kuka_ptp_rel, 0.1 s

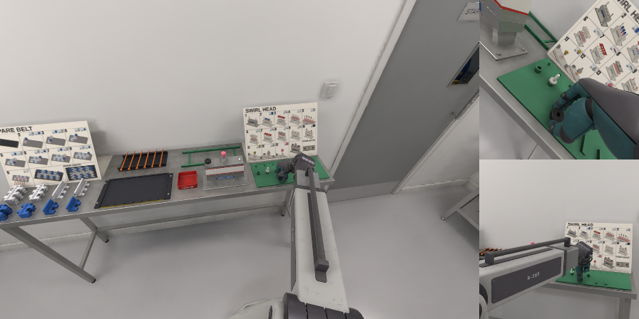R joints 24 82 77 23 -52 -41, 660 -195 23, 0 0 -100, 99 13 0, 21, tips 15 27 122, 24 62 123, 6 64 122, -8 29 65, -17 31 57. Torso joints 680. Base. Head -12 43. Camera 34 153 786, 72 -15 -68, -21 -98 0

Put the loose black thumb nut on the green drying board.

GRIP(6.0)
SET_thumb({thumb_x -0.5, thumb_y -9.7, thumb_z 4.5})
SET_index({index_x 1.1, index_y 5.4, index_z 1.8})
SET_middle({middle_x 0.3, middle_y 4.3, middle_z 2.1})
